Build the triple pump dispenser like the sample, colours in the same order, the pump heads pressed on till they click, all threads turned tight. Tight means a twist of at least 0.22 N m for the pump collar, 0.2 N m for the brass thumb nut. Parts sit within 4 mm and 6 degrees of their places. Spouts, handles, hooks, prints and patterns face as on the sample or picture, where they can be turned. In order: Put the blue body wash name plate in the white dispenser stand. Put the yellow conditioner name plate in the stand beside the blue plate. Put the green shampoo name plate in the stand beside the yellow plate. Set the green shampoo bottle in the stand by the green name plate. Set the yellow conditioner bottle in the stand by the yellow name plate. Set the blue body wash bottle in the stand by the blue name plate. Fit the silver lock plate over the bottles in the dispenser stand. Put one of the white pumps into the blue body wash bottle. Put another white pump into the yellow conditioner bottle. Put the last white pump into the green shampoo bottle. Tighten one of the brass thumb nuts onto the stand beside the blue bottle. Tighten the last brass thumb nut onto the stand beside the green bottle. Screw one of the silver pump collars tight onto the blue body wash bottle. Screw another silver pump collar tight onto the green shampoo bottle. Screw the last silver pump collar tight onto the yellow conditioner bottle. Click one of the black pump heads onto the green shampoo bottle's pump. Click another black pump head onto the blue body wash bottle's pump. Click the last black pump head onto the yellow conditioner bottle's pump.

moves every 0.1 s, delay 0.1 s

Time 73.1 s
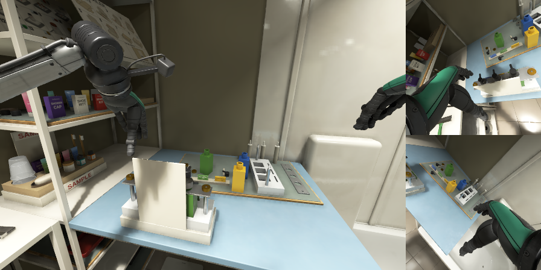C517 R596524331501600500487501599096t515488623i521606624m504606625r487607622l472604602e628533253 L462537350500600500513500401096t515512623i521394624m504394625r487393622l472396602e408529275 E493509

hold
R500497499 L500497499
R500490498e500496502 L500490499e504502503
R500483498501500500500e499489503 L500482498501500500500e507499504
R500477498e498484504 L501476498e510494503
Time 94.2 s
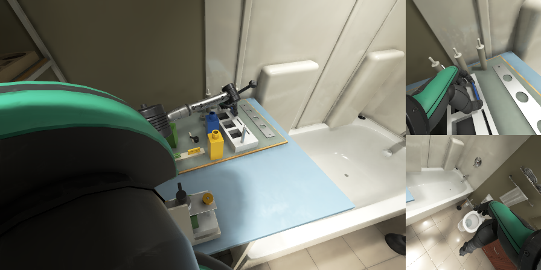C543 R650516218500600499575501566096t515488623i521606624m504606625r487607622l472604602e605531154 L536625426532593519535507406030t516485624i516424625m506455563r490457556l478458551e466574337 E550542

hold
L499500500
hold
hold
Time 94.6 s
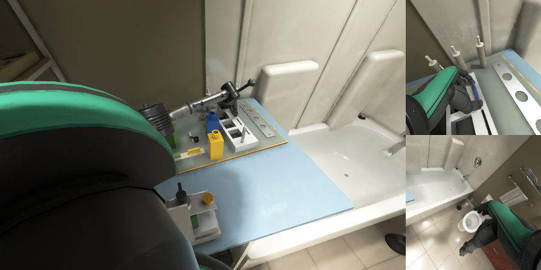C543 R650516218500600499575501566096t515488623i521606624m504606625r487607622l472604602e605531154 L536626427533593514535502406030t516485624i516424625m506455563r490457556l478458551e468574337 E550542

hold
hold
hold
L499499500
hold
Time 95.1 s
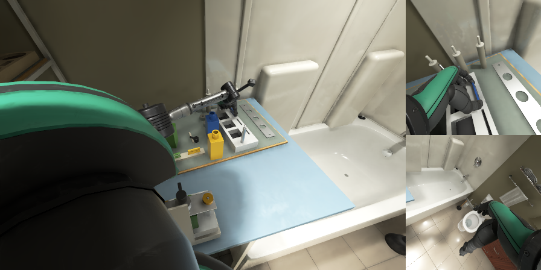C543 R650516218500600499575501566096t515488623i521606624m504606625r487607622l472604602e605531154 L536626427533593514535502406030t516485624i516424625m506455563r490457556l478458551e467574337 E550542

hold
hold
Lt501485498i501516497
Lt499500500i500501500
Lt500501500i500499500
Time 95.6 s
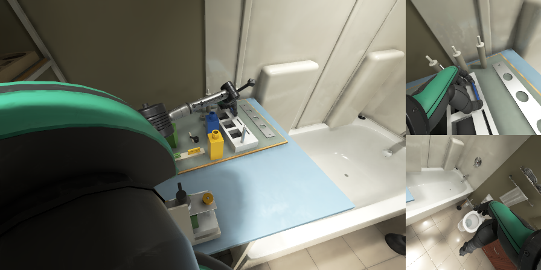C543 R650516218500600499575501566096t515488623i521606624m504606625r487607622l472604602e605531154 L536626427533593514535502406030t516485624i516424625m506455563r490457556l478458551e467574337 E550542

Lt500501500i500498500
Lt500501500i500498500
Lt500502500i500498500
Lt500503500i500496500m500501504r500501504l500501503
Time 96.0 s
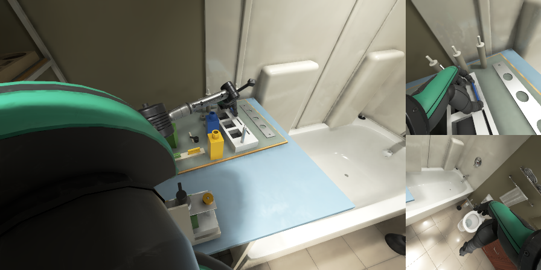C543 R650516218500600499575501566096t515488623i521606624m504606625r487607622l472604602e605531154 L536626427533593514535502406034t516488624i515422626m506455563r490457556l478458551e467574337 E550542

Lt500501500i500497500m500502507
L500494500m500501507r500502506l501502506
L500483500t500499500m500500506r500500504
L500470500m500499504r500499503l500500503
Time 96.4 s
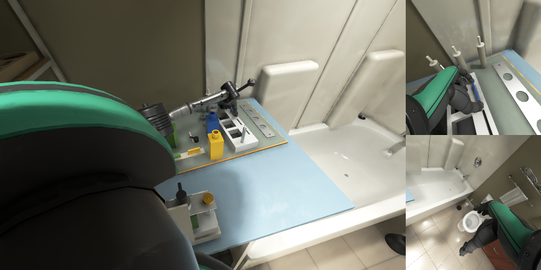C543 R650516218500600499575501566096t515488623i521606624m504606625r487607622l472604602e605531154 L536625427533593514535502406037t516490624i515418626m506457569r490458560l478460555e467574337 E550542

L500460500r500500502l500500502
L499454500m500500502
L500454500r500501501e497484507
L500461500r500501501l501500501e499485506
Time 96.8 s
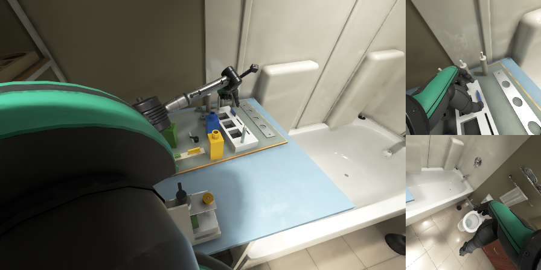C543 R650516218500600499575501566096t515488623i521606624m504606625r487607622l472604602e605531154 L536609427533593514535502406037t516489624i515418626m506456574r490459564l478461558e465569339 E550542

L500472500499500500500r500501501e500490504
L500483500r500501501
L500493500r500500501
hold
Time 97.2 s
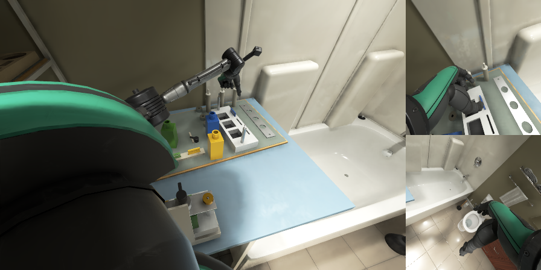C543 R650516218500600499575501566096t515488623i521606624m504606625r487607622l472604602e605531154 L536596427533593514535501406036t516489624i515418626m506457574r490460565l479461559e465565341 E550542

hold
hold
hold
hold
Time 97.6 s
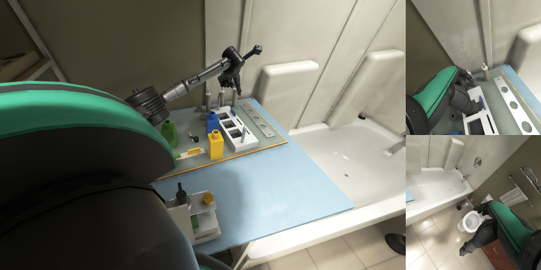C543 R650516218500600499575501566096t515488623i521606624m504606625r487607622l472604602e605531154 L536596427533593514535501406036t516489624i515418626m506457574r490460566l479461559e465565341 E550542

hold
Lt499502500i500496500m500500504
Lt499509501i503488501m499496522
Lt500517500i505482500m499475542
Lt500519498i506484499m500451542
Lt500514498i506489498m501444525
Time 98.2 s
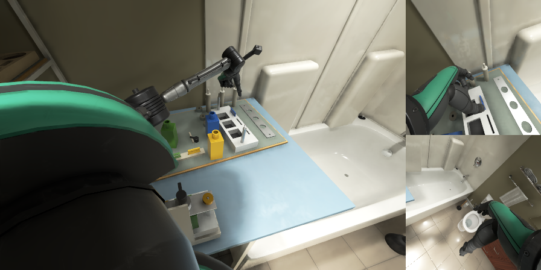C543 R650516218500600499575501566096t515488623i521606624m504606625r487607622l472604602e605531154 L536596427533593514535501406055t515499625i518406626m505451600r490460566l479461559e465565341 E550542

Lm501465507
Lm501483500
hold
Li500499500
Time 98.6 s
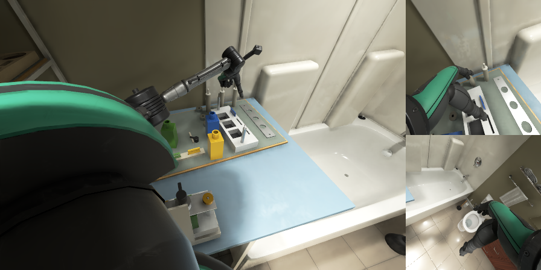C543 R650516218500600499575501566096t515488623i521606624m504606625r487607622l472604602e605531154 L536596426533593514535501406096t515512623i524395625m506397625r490460566l479461559e465565341 E550542

hold
hold
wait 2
L500494500500505501500t500490501i500506500m500506500
L500487500500510501500t500484501i500511500m500512500
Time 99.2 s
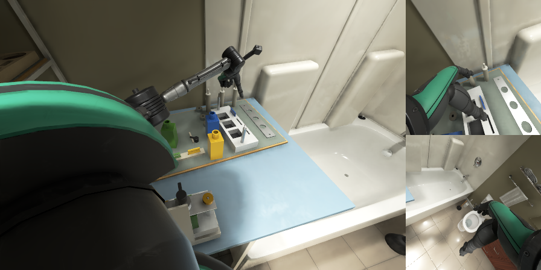C543 R650516218500600499575501566096t515488623i521606624m504606625r487607622l472604602e605531154 L536596426533593514535501406096t515512623i524395625m507394625r490460566l479461559e465565341 E550542

L499481500500514501500t500485501i500512500m500513500
L498479499500516502500t500487500i500512500m500512500
L496478498500518502500t500487500i500513500m500512500
L496478495499519502500t500486500i500513500m500512500
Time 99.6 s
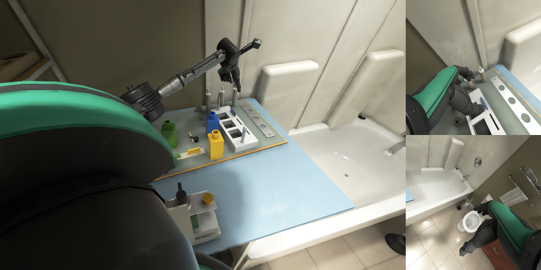C543 R650516218500600499575501566096t515488623i521606624m504606625r487607622l472604602e605531154 L536589426533594507516502401070t515494624i524410625m506409625r490460566l479461559e462562342 E550542

L494479493499519502500t500488500i500512500m500512500
L492480491500519502500t500490500i500512500m500512500
L490485488500520502500t500491500i500512500m500512500
L488489486500520502500t500491500i500511500m500512500
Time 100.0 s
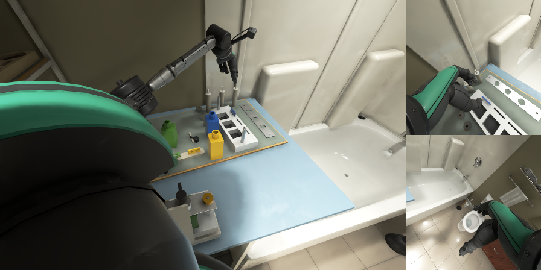C543 R650516218500600499575501566096t515488623i521606624m504606625r487607622l472604602e605531154 L533580423530595497488501401038t515479624i524427625m506425625r490460566l479461559e457558342 E550542

L487494484501519502500t500497500i500505500m500505500
L486497483501519502500t500497500i500503500m500505500
L486501482500519502500t501497499i500502499m500502499
L486504483500519502500t502483495i499509498m499508497r500500498l500500498
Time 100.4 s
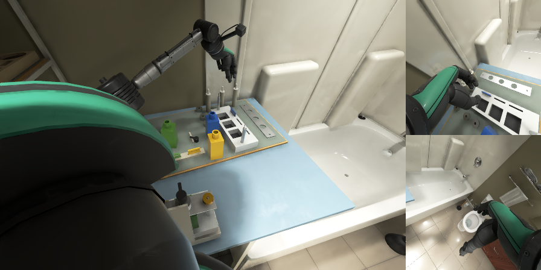C543 R650516218500600499575501566096t515488623i521606624m504606625r487607622l472604602e605531154 L528577416525596491459502409022t515472624i524436625m506435625r490460566l479461559e448556341 E550542

L486506483501519501500t500498500i500501500m500501500r499500500l500501500e479492494
L487507483501519501500t501489497i499505499m500506499r500500499l500500499e481492494
L487508483501519502500t499507502i500496501m500497502r500500501l500500501e485493495
L487509483501519502500m500497501e487495495
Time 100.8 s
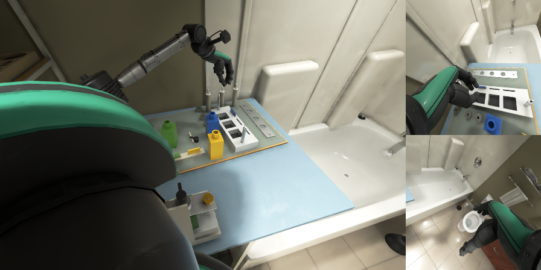C543 R650516218500600499575501566096t515488623i521606624m504606625r487607622l472604602e605531154 L522579408519597486435502424008t516463623i523441624m506440624r490460565l479461559e440553338 E550542

L487509484501519501500r500500501e487493495
L487510484501520501500
L487511484501520501500
L488510484502519501500
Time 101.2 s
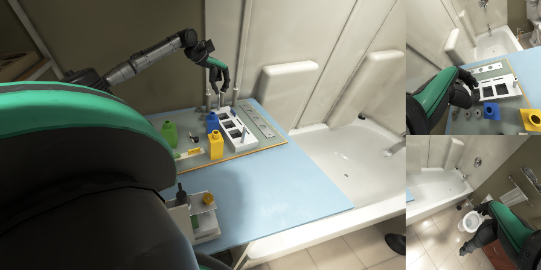C543 R650516218500600499575501566096t515488623i521606624m504606625r487607622l472604602e605531154 L516583401512598484416501446016t515469624i523438625m506437625r490460566l479461559e434550336 E550542

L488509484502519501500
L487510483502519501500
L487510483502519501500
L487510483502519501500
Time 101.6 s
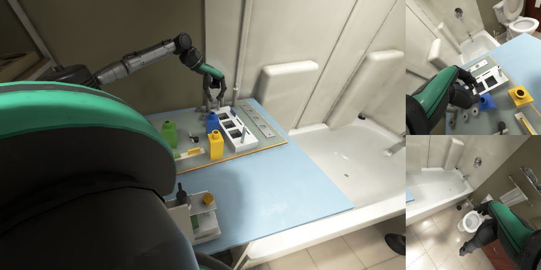C543 R650516218500600499575501566096t515488623i521606624m504606625r487607622l472604602e605531154 L511588393505599485404501472017t515469624i523438625m506437625r490460566l479461559e430547334 E550542

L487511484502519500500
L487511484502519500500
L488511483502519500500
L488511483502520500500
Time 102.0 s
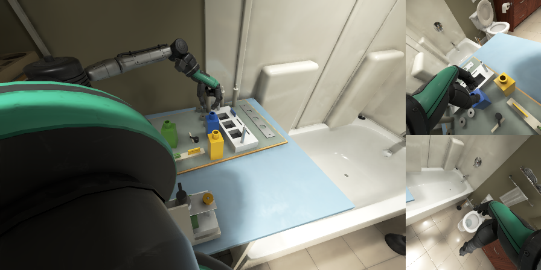C543 R650516218500600499575501566096t515488623i521606624m504606625r487607622l472604602e605531154 L506593386500599487400500501017t515469624i523438625m506437625r490460566l479461559e427542333 E550542

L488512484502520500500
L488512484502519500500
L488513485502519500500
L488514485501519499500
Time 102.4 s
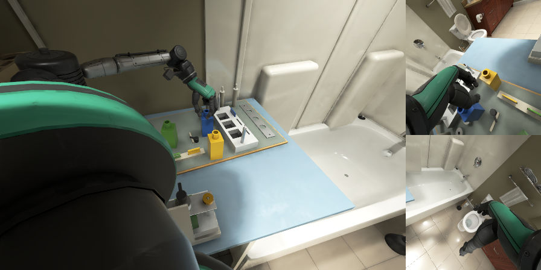C543 R650516218500600499575501566096t515488623i521606624m504606625r487607622l472604602e605531154 L501598379497600491405500530017t515469624i523438625m506437625r490460566l479461559e426538332 E550542

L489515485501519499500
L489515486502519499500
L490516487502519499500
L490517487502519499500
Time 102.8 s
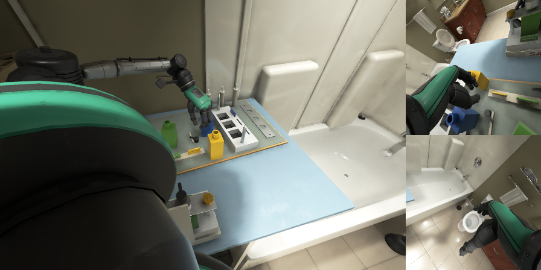C543 R650516218500600499575501566096t515488623i521606624m504606625r487607622l472604602e605531154 L496604373496600495417499556017t515469624i523438625m506437625r490460566l479461559e426538332 E550542

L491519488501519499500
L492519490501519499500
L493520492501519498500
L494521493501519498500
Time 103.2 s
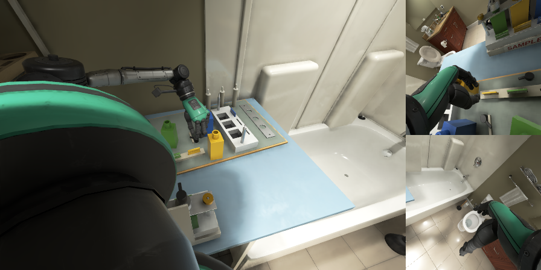C543 R650516218500600499575501566096t515488623i521606624m504606625r487607622l472604602e605531154 L492613368497600499437499578017t515469624i523438625m506437625r490460566l479461559e427543333 E550542

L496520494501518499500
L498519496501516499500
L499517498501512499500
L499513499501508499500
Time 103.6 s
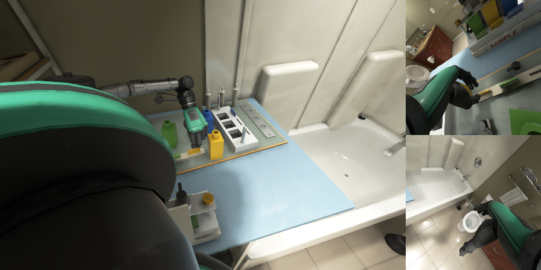C543 R650516218500600499575501566096t515488623i521606624m504606625r487607622l472604602e605531154 L490622366499600501460499592017t515469624i523438625m506437625r490460566l479461559e429552333 E550542

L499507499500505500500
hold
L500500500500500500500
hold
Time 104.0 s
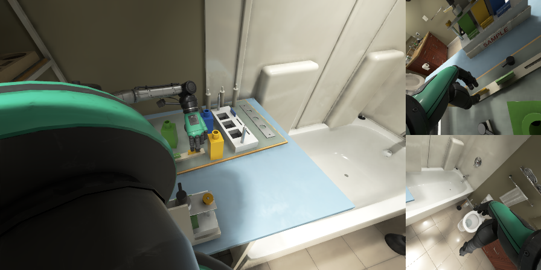C543 R650516218500600499575501566096t515488623i521606624m504606625r487607622l472604602e605531154 L490625365500600501468499595017t515469624i523438625m506437625r490460566l479461559e431556333 E550542

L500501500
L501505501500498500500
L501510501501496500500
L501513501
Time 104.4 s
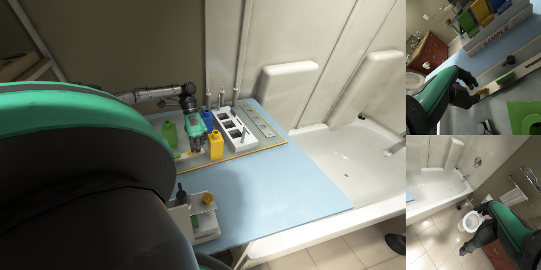C543 R650516218500600499575501566096t515488623i521606624m504606625r487607622l472604602e605531154 L490627366500600501466499594017t515469624i523438625m506437625r490460566l479461559e431557333 E550542

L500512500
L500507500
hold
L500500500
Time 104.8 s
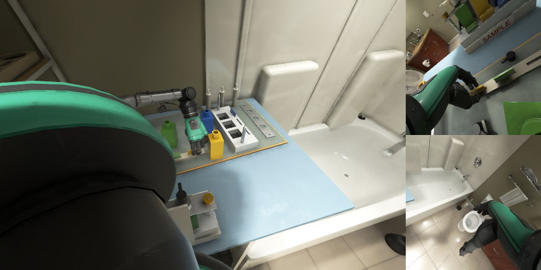C543 R650516218500600499575501566096t515488623i521606624m504606625r487607622l472604602e605531154 L490631366500600502464498593017t515469624i523438625m506437625r490460566l479461559e431559332 E550542

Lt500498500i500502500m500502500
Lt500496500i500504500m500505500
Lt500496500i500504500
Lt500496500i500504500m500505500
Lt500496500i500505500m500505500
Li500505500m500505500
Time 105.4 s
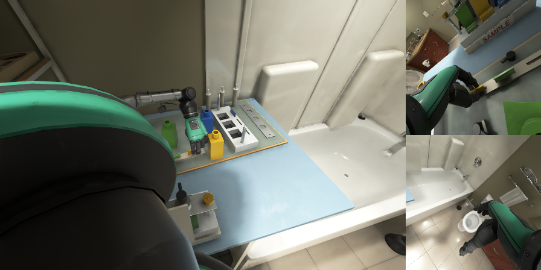C543 R650516218500600499575501566096t515488623i521606624m504606625r487607622l472604602e605531154 L490631366500600502464498593008t515465624i523442625m506442625r490460566l479461559e431559332 E550542

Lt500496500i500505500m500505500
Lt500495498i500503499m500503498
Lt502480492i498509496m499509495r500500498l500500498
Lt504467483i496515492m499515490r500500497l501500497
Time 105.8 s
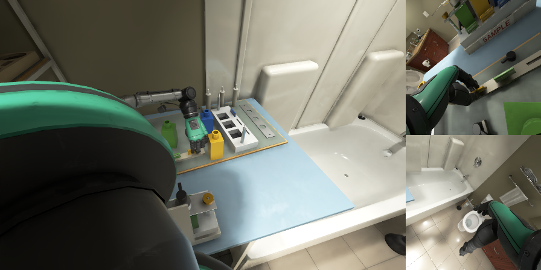C543 R650516218500600499575501566096t515488623i521606624m504606625r487607622l472604602e605531154 L490631366500600502464498593002t515463625i524446626m506446626r490460566l479461559e431559333 E550542

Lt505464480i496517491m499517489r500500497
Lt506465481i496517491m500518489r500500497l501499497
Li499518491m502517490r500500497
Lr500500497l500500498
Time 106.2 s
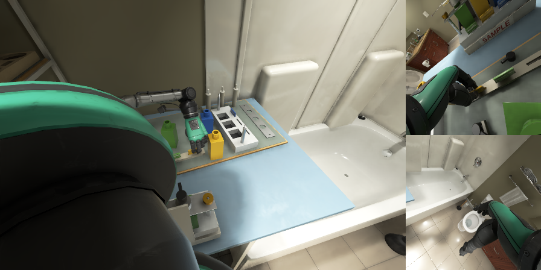C543 R650516218500600499575501566096t515488623i521606624m504606625r487607622l472604602e605531154 L490631366500600502464498593000t514460623i522447625m505446625r490460562l479461556e431559333 E550542

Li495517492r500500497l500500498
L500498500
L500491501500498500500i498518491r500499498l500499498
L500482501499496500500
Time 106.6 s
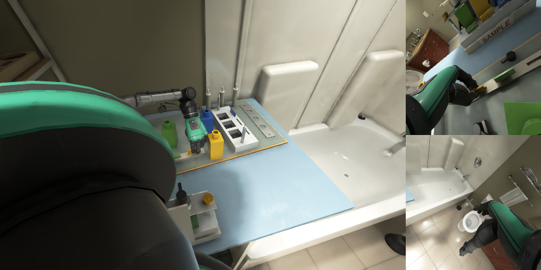C543 R650516218500600499575501566096t515488623i521606624m504606625r487607622l472604602e605531154 L490631366500600502464498593000t515460623i523446625m506446625r490460559l479460553e431559333 E550542

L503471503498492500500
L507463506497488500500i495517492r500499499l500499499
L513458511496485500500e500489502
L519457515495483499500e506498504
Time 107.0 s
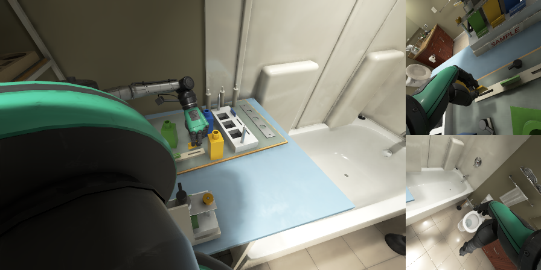C543 R650516218500600499575501566096t515488623i521606624m504606625r487607622l472604602e605531154 L492619367500600499454500589000t516460623i525447625m506446625r490459557l478459552e429553333 E550542

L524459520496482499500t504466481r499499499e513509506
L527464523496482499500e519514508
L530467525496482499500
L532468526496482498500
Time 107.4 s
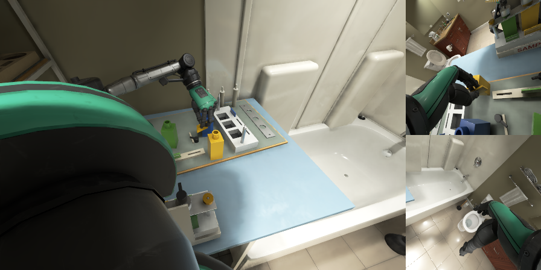C543 R650516218500600499575501566096t515488623i521606624m504606625r487607622l472604602e605531154 L501602375502600493432507573000t516460623i526447625m506446625r490458556l478458551e435555335 E550542

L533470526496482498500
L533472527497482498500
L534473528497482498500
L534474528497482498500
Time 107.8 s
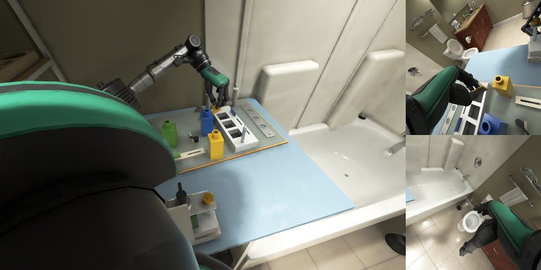C543 R650516218500600499575501566096t515488623i521606624m504606625r487607622l472604602e605531154 L515588387508599488415513551000t516460623i526447625m506446625r490458556l478458551e449559340 E550542

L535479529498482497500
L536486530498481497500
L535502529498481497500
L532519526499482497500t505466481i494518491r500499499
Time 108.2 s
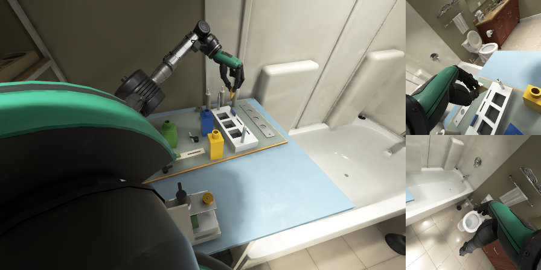C543 R650516218500600499575501566096t515488623i521606624m504606625r487607622l472604602e605531154 L530579399516598485405519525000t516460623i526447625m506446625r490458556l478458551e465555344 E550542

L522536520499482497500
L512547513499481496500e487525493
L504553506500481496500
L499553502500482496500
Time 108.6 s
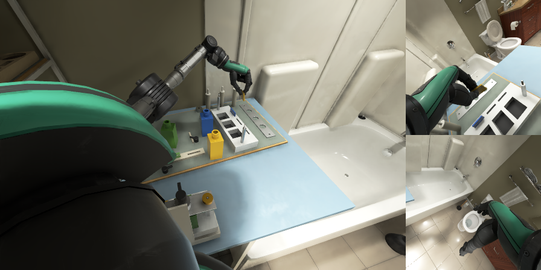C543 R650516218500600499575501566096t515488623i521606624m504606625r487607622l472604602e605531154 L541592408524596487403524498000t516460623i520445625m506447625r490457556l478458551e469560343 E550542

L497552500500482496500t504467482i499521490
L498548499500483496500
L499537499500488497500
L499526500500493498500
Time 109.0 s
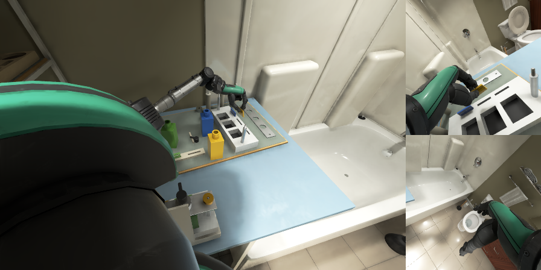C543 R650516218500600499575501566096t515488623i521606624m504606625r487607622l472604602e605531154 L541613409532595494408529473000t516460623i523446625m506447625r490457556l478458551e459572337 E550542

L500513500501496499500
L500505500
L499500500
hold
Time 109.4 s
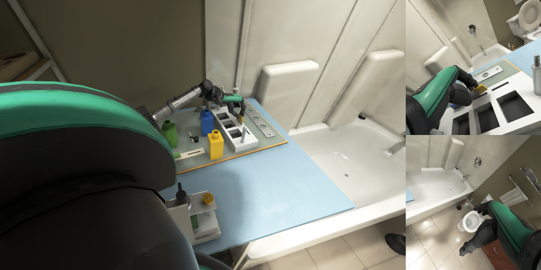C543 R650516218500600499575501566096t515488623i521606624m504606625r487607622l472604602e605531154 L541621409534594497411531467000t516460623i524446625m506447625r490457556l478458551e458576335 E550542

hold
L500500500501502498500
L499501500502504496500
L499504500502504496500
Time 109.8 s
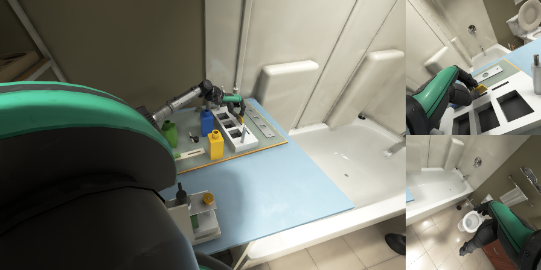C543 R650516218500600499575501566096t515488623i521606624m504606625r487607622l472604602e605531154 L541620409535594497411533468000t516460623i524446625m506447625r490457556l478458551e458576335 E550542

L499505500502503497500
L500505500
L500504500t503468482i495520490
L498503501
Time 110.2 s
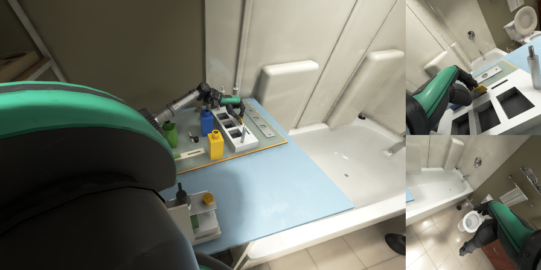C543 R650516218500600499575501566096t515488623i521606624m504606625r487607622l472604602e605531154 L541622409539592498411537473000t516460623i524446625m506447625r490457556l478458551e459577334 E550542

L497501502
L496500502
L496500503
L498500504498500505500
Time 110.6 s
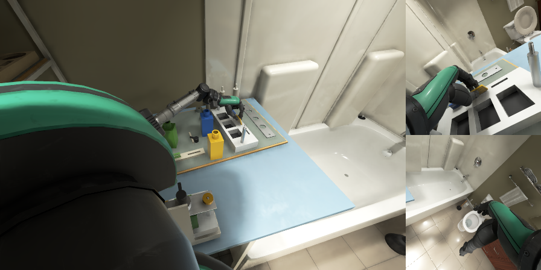C543 R650516218500600499575501566096t515488623i521606624m504606625r487607622l472604602e605531154 L540623409539592498411537473000t516460623i525447625m506446625r490457556l478458551e460578334 E550542

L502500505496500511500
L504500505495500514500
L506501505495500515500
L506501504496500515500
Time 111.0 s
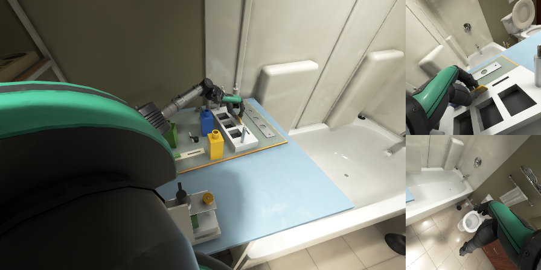C543 R650516218500600499575501566096t515488623i521606624m504606625r487607622l472604602e605531155 L540623411528596493407525471000t516460623i525447625m506446625r490457556l478458551e465573338 E550542

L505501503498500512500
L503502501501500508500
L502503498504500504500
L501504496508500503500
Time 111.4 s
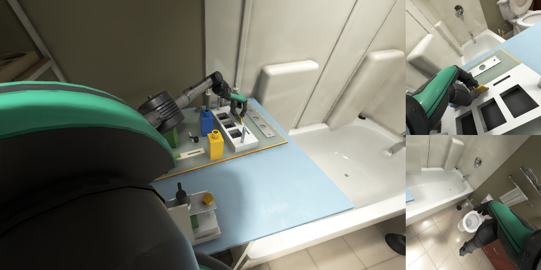C543 R650516218500600499575501566096t515488623i521606624m504606625r487607622l472604602e605531154 L542624412511599490405507470000t516460623i525447625m506447625r490457556l478458551e474568340 E550542

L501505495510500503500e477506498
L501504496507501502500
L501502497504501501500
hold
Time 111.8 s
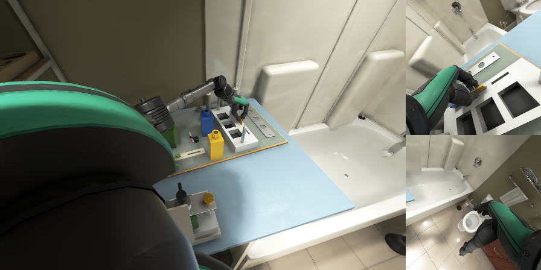C543 R650516218500600499575501566096t515488623i521606624m504606625r487607622l472604602e605531154 L543626411507600501405507471000t516460623i525447625m506447625r490457556l478458551e467570339 E550542

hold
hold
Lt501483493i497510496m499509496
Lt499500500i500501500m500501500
